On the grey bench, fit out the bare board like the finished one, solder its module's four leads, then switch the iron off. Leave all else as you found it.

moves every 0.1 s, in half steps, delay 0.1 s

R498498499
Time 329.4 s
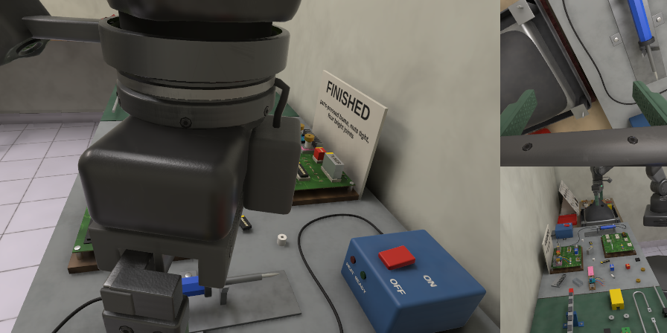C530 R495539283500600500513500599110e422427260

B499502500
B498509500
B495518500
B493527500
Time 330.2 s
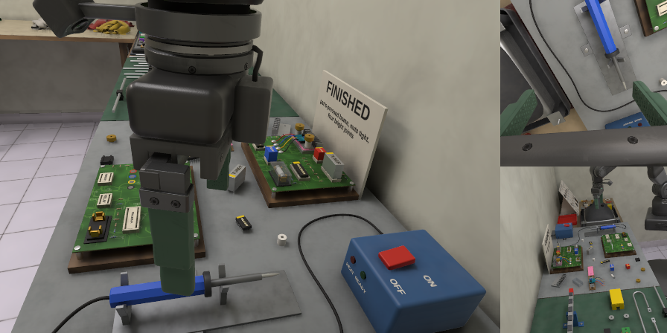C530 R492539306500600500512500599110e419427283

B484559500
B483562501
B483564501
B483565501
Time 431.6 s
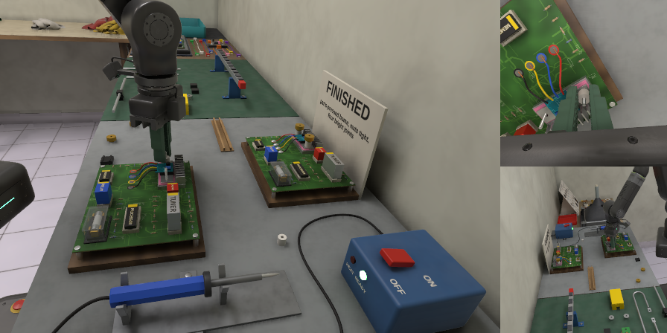C530 R463571384500600500524500597012e417433375

R498500499500500500510
R498498499500500500506
hold
hold
R501494498
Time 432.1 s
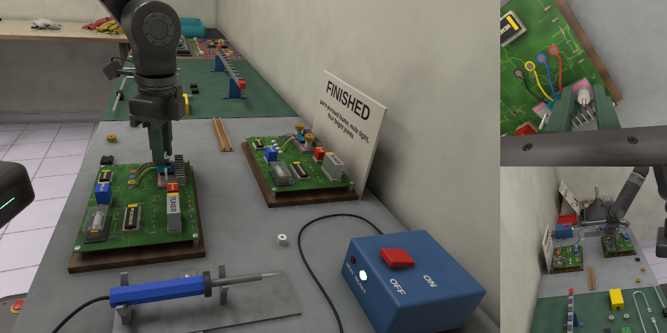C530 R463571384500600500524500597018e417433375

R507468494
R519442486
R544446464500496500500
R571466444500494500516
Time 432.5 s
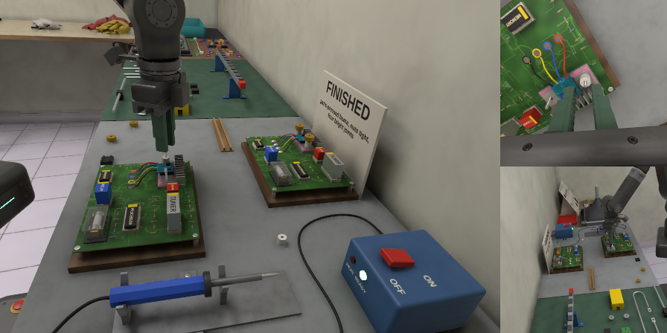C530 R470561378500600500522500598018e413430369

R586486435500492500500
R591498433500492500500
R591502433500492500500
R589502432498492499500
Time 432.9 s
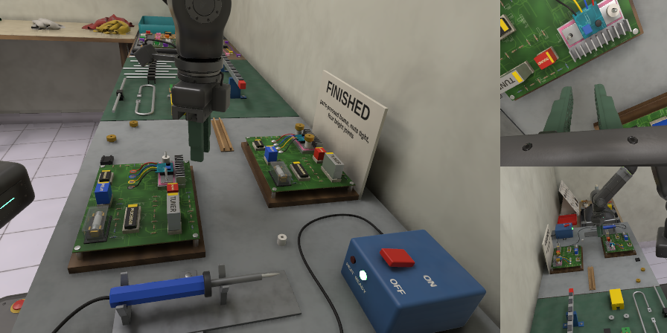C530 R491561364500600501516500599034e425434363

R589502432498494499500
R589504434500494500500
R587512433501492498500
R580522439499492497500
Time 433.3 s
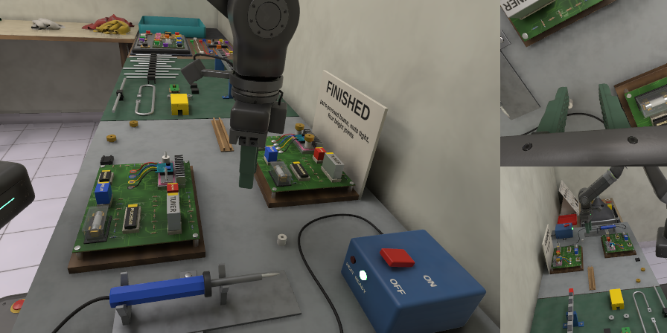C530 R508562350500600501511499599034e439443357

R556540457
R528552479
R509536493
hold
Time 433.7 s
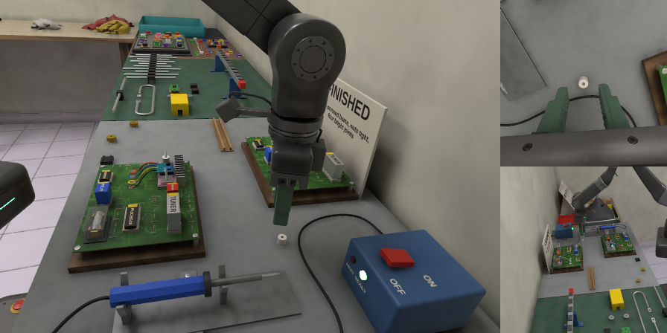C530 R517572344500600500509500600034e448451355

hold
R497498501500498500500
hold
hold
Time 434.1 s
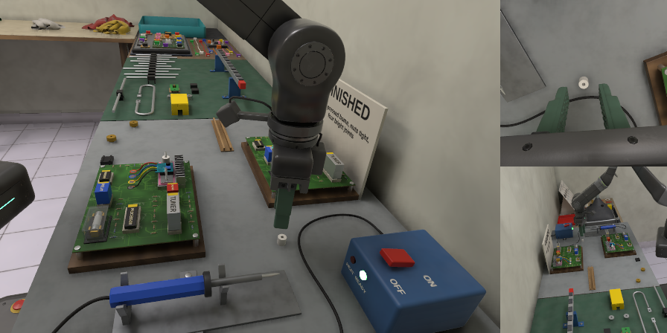C530 R517571344500600500508500600034e448451355

R498526499
R501550498500502500500
R501550498
R498534499
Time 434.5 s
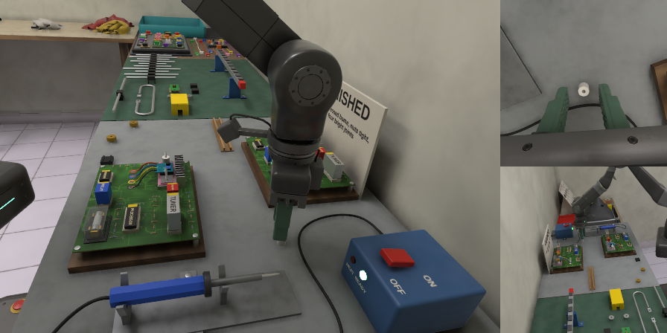C530 R517580344500600500509500600034e453455355

R498516499
hold
hold
R498498499501500498466
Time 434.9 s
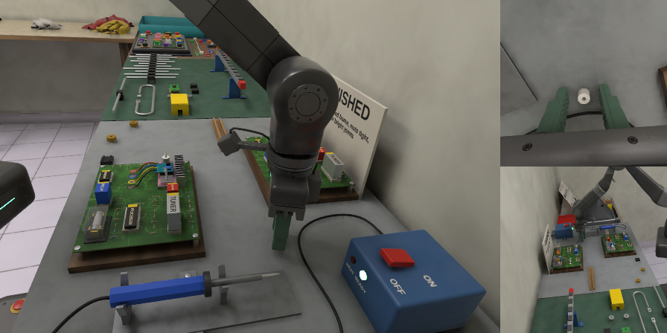C530 R517582344500600500509500600034e454457355

hold
R498498499500500500500
hold
hold
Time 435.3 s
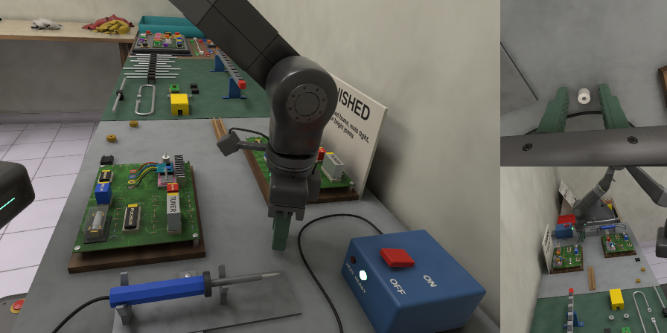C530 R517582344500600500509500600013e454457355

hold
hold
hold
R498468499
R496434500500498500500
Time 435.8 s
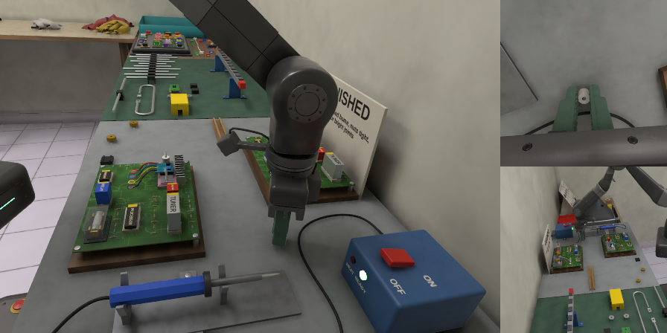C530 R517580344500600500509500600013e452455355

R483414506500492500500
R464414516500484500500
R437438529500472500500
R414466539500462500500
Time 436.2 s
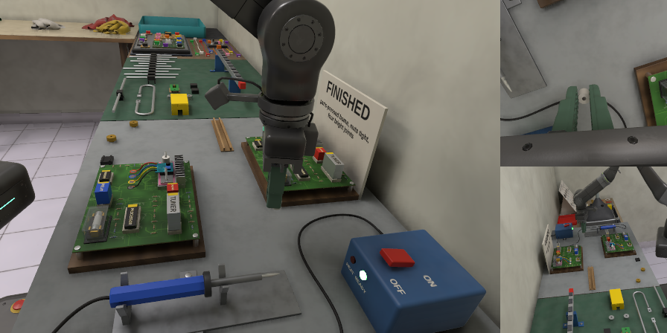C530 R507562349501600500492500600013e439443356

R403484543499456502500
R402490545499454502500
R402492545500454500500
R401492545502454501500
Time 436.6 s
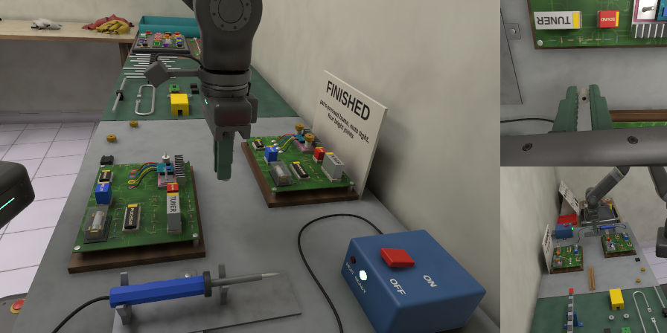C530 R488560358501600499462501593013e425434360

R403490543502456501500
R411494540499458502500
R430506530499468502500
R456518519502480501500
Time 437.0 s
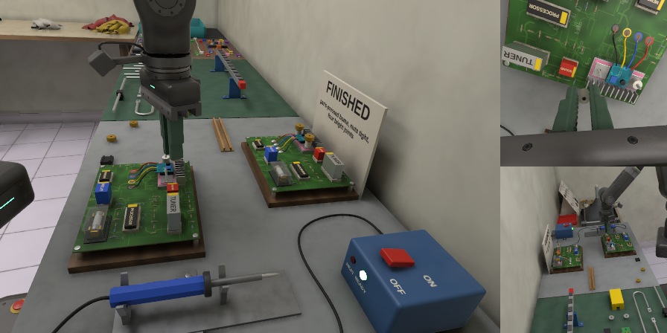C530 R469560367500600499436501577013e412428363

R479514509
R493504502500498500500
R498500499
hold
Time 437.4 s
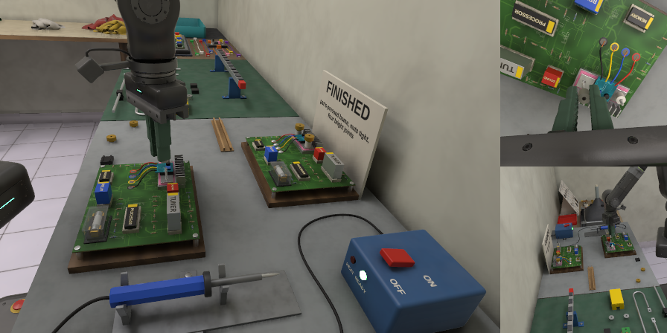C530 R467562368500600500433500574013e412428364

R500502500
R501512498
R503522499
R503526499
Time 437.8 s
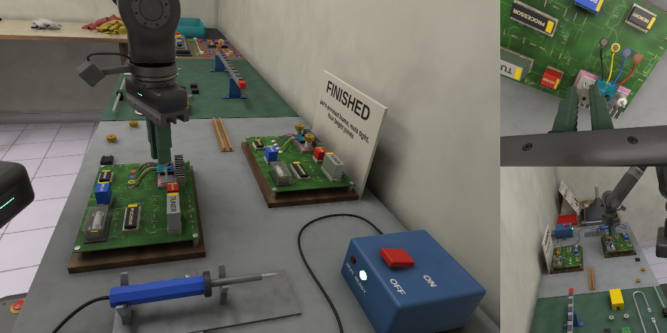C530 R467565368500600500433500574013e415429365

R500528500
R498528499
R498528499
R498518499
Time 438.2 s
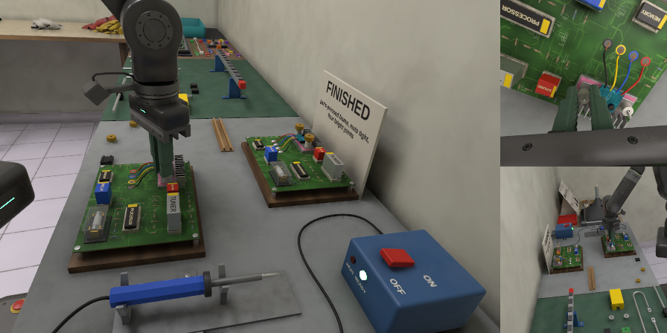C530 R467571368500600500433500574013e420432367

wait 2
R498500499
R498500499500500500510
R498500499500500500506
hold
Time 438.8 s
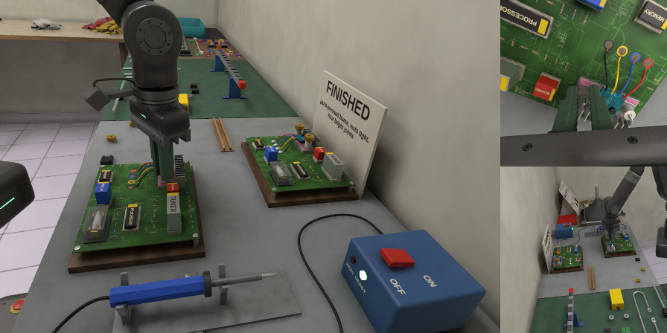C530 R467571368500600500433500574019e421433367

hold
hold
hold
R498492499
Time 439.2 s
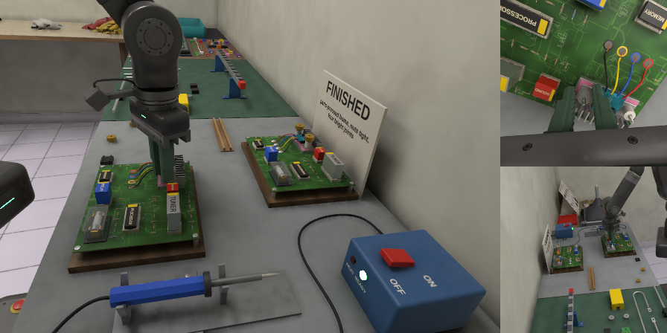C530 R467572368500600500433500574019e421433367

R494464504500498500500
R485440516500494500500
R461448545500486500500
R437474572500478500524
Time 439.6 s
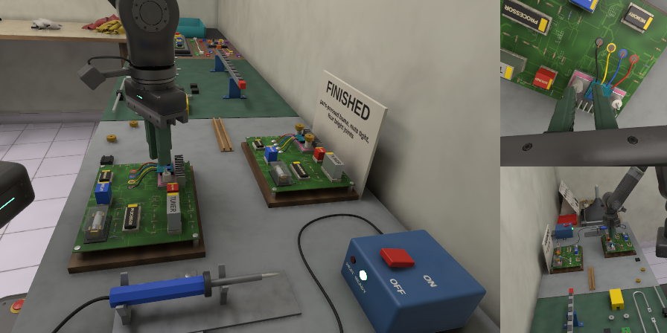C530 R461562375500600500428500569019e410428366

R427496585500472500500
R426510589500472500500
R426516589502472501500
R426518589502472501500
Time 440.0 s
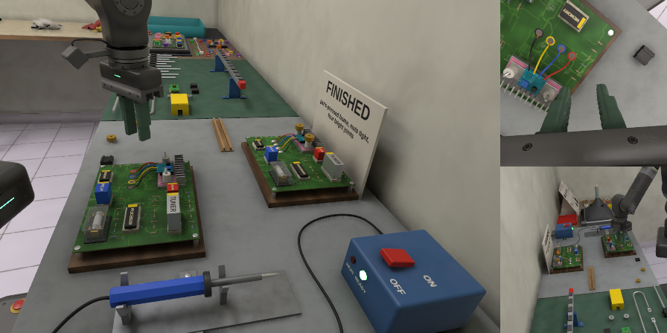C530 R447563392501600499416501554043e401426374

R424518588502472501500
R424516588502470501500
R426516589502470501500
R429518586501472503500
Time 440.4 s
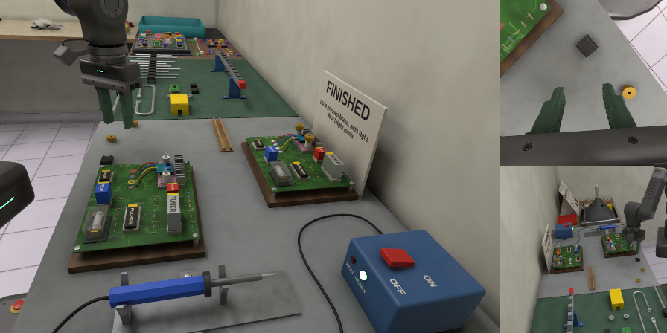C530 R429567415501600500405501532043e394428384

R444526566501480503500
R464532542502486501500
R484522519
hold
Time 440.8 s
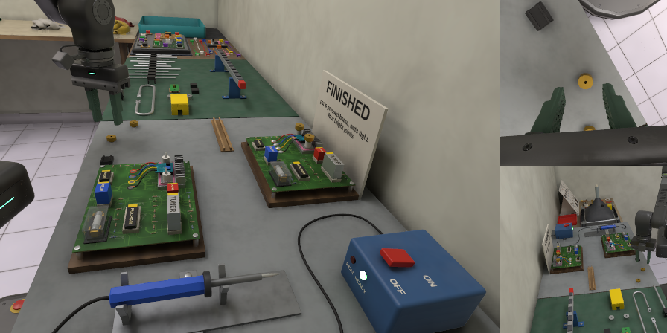C530 R422572423500600500403500523043e392431393

R500500500
hold
hold
hold
R500526500
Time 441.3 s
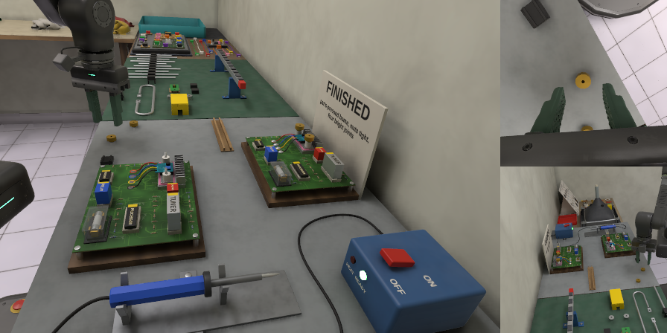C530 R422573423500600500403500523043e392431394

R502550501
R502550501
R501534498500498500500
R500518496
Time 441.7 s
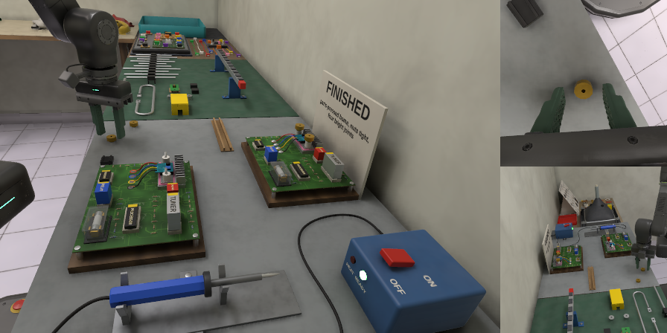C530 R423583423500600500403500523043e396437403

R499504497500500500500
hold
R500498500500500500460
R501500498500500500460
R501500498500500500460
hold
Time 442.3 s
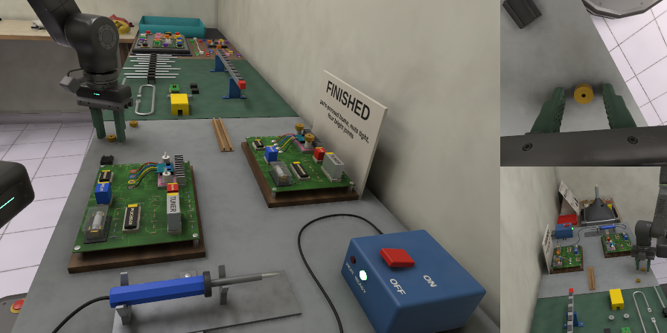C530 R423583423500600500403500523043e396438403

hold
hold
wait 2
R501500498500500500479
hold
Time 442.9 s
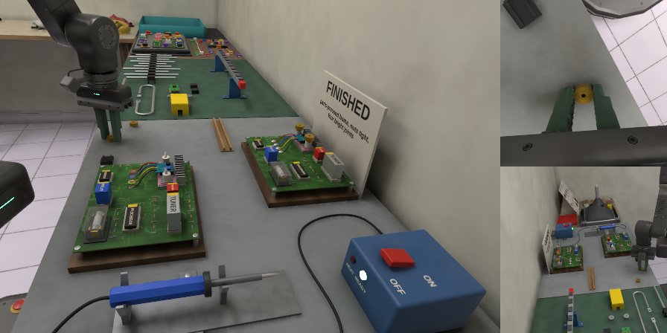C530 R423583423500600500403500523021e396438404

hold
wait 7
R508476490500490500500
R519454480500474500500
R534454464502452501500
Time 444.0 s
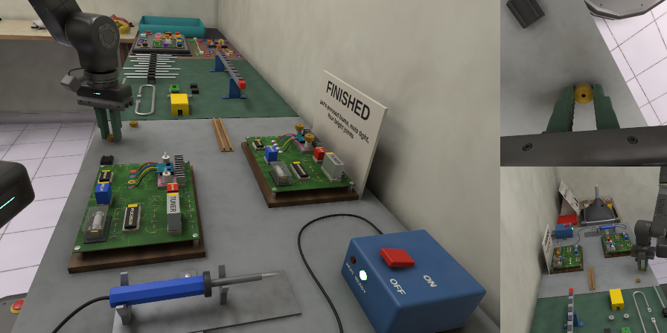C530 R425578421500600500401500514021e396435398

R549468453500432500500
R556476447500422500500
R558476446501418498500
R556474445501418498500
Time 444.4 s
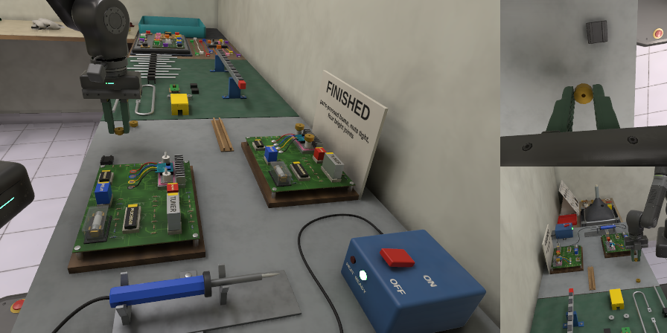C530 R435573412499600500406499466021e401431387

R556474445498418499500
R558476446498418499500
R558476446501418498500
R556474445501418498500
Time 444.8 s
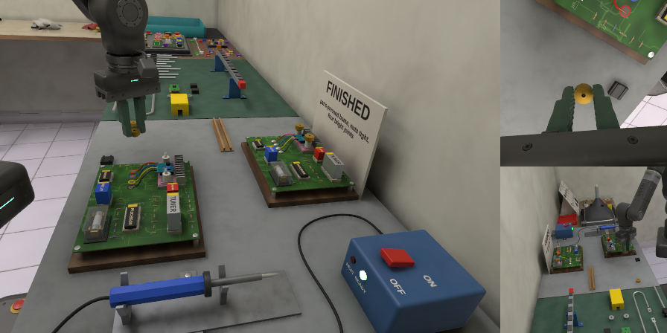C530 R447567400499600500444500417021e405429378

R554474446499418497500
R554476446498420499500
R552480450500424500500
R539494462500442500500
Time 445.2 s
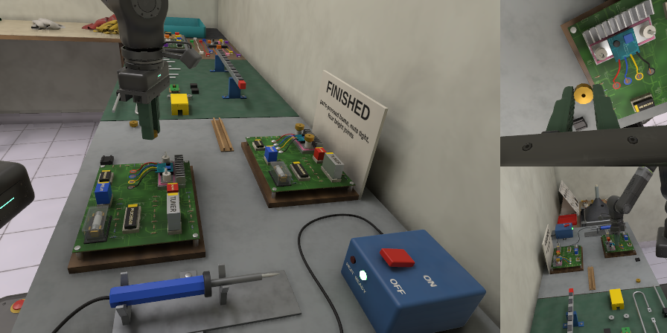C530 R460562388500600500502500400021e408428371

R525510475500462500500
R511510487499480497500
hold
hold
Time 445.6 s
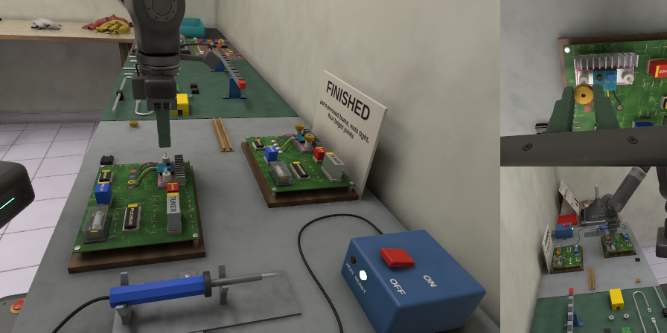C530 R465563383500600500527500404021e411429371

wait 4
R498498499
hold
hold
R498512499
R498524499
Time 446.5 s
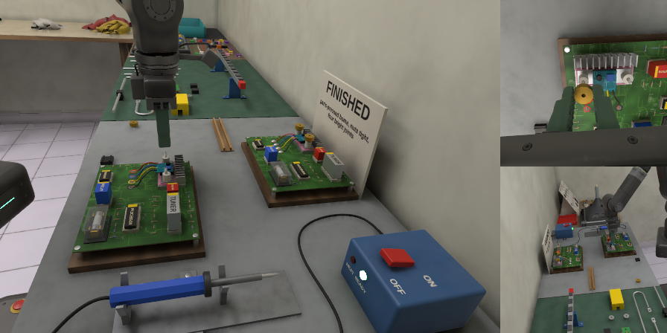C530 R464563383500600500527500404021e412430371

R500526500
R498522499502508501500
R498512499502548501500
R498502499500592500500
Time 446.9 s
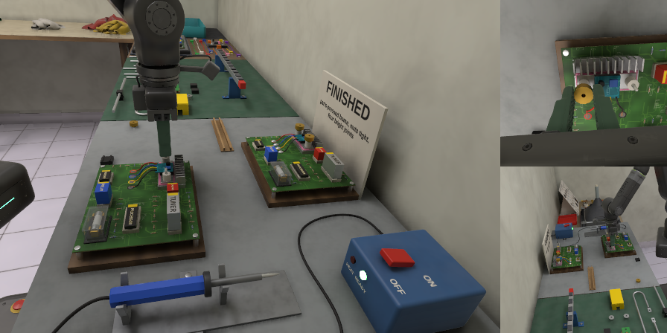C530 R465568383500600500511500401021e416432373

R498500499500612500500
R498500499500616500500
R498500499500616500500
R498500499500616500500
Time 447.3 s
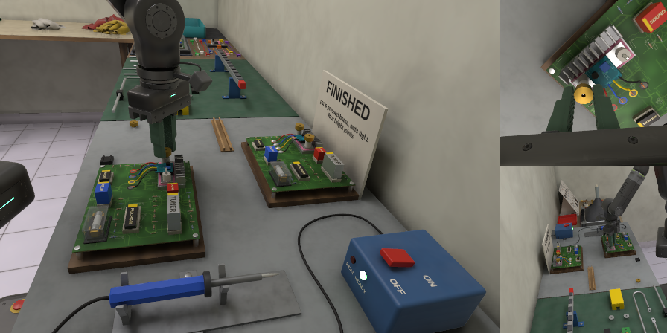C530 R465568383500600500440500420021e416432373

R498500499500616500500
R498500499500616500500
R498500499500616500500
R496500499500614500500
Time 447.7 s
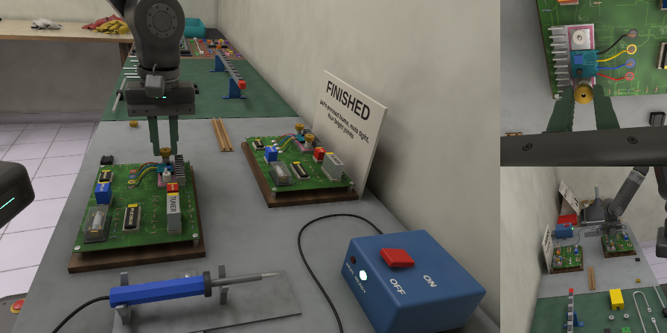C530 R465568384500600500400500508021e416432374

R496500499500614500500
R496500499500616500500
R496500499500616500500
R496500499500616500500
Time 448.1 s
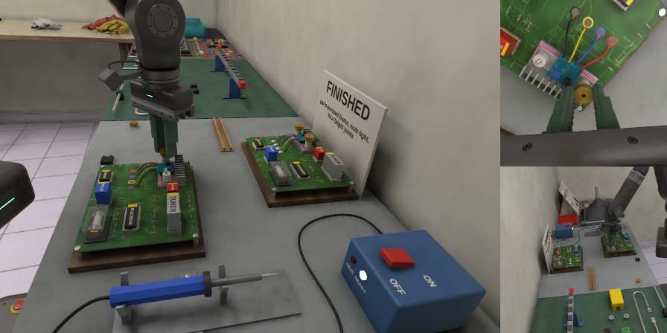C530 R465568383500600500434500575021e416432374

R496500499500616500500
R496500499500616500500
R496500499500616500500
R496500500500616500500
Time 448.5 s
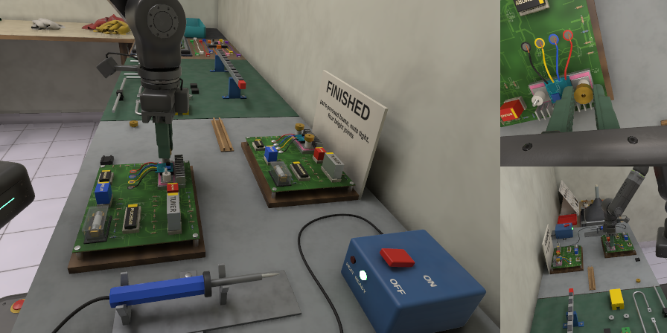C530 R465569383500600500516500599021e416432373

R496500500500616500500
R496500500500616500500
R496500500500616500500
R496500500500616500500
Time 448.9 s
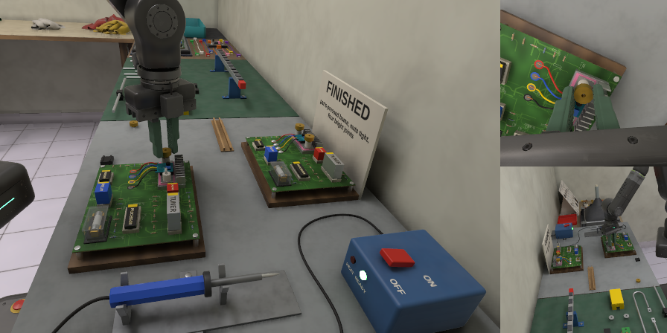C530 R465569383500600500592500540021e416432373

R496500500500616500500
R497500501500614500500
R497500501500614500500
R497500501500608500500
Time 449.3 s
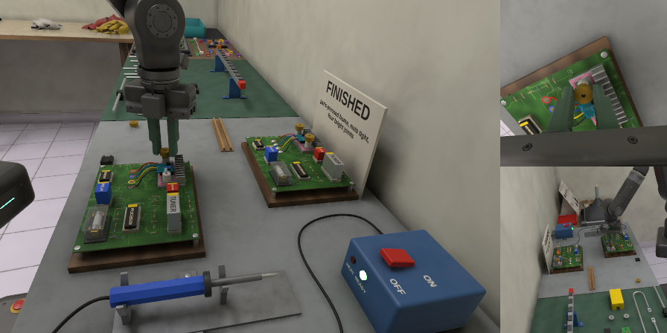C530 R465569383500600500589500455021e416432374

R497500501500568500500
hold
hold
R497500501500500500500
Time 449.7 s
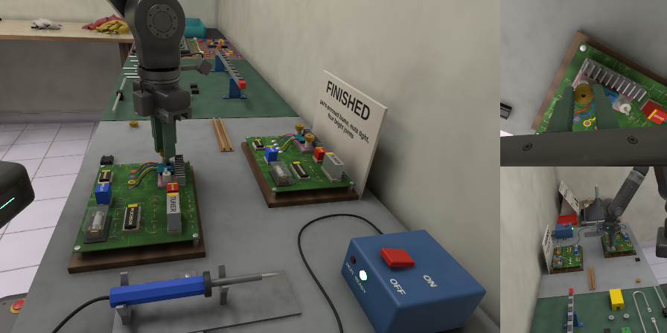C530 R465569383500600500571500430021e416432374

hold
R497500501500500500510
hold
hold
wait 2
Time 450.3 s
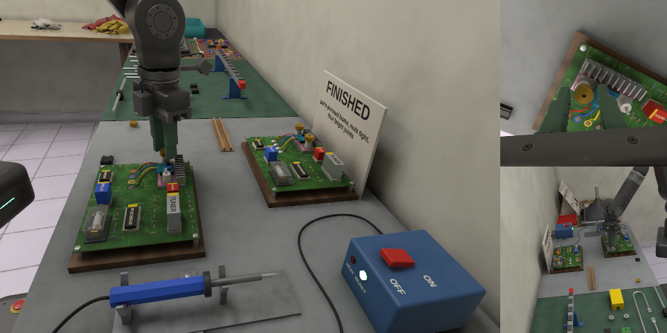C530 R464569384500600500571500430031e416432374

hold
R499498497500490500500
R499498497500452500500
R499500497501412498500
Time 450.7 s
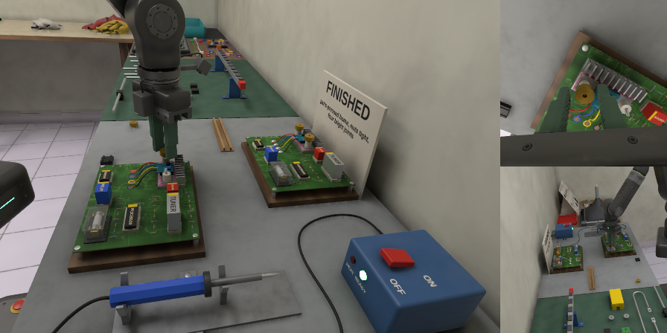C530 R464569383500600500582500442031e416432374

R498500499503392499500
R500498500500388500500
R500498500500388500500
R498500499500390500500
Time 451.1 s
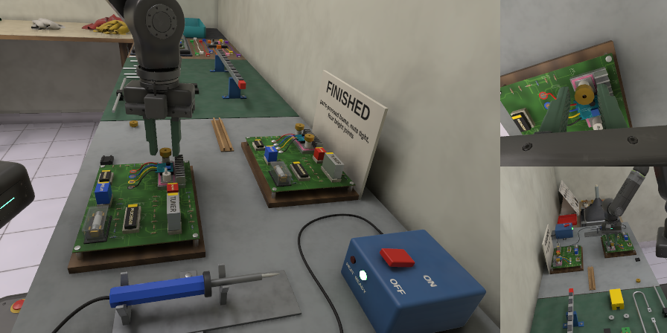C530 R464569384500600500595500532031e416432374

R499500497500390500500
R499500497500388500500
R500498500500388500500
R498498499500390500500
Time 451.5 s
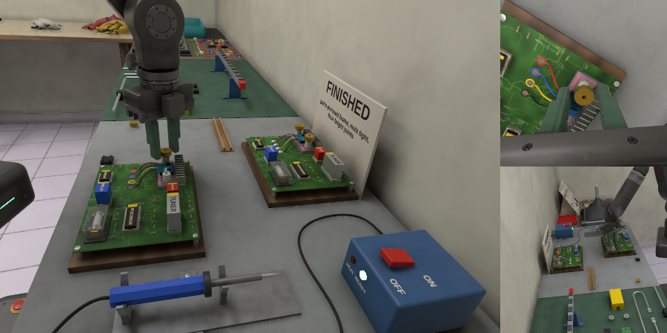C530 R465569383500600500548500588031e416432374

R498498499500390500500
R499500497500388500500
R501500498500388500500
R498500499500390500500
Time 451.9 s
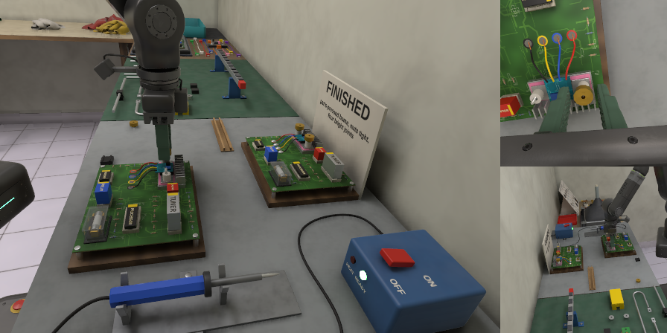C530 R465569383500600500456500590031e416432374

R498498499500390500500
R498498499500388500500
R498500499500388500500
R498500499500390500500
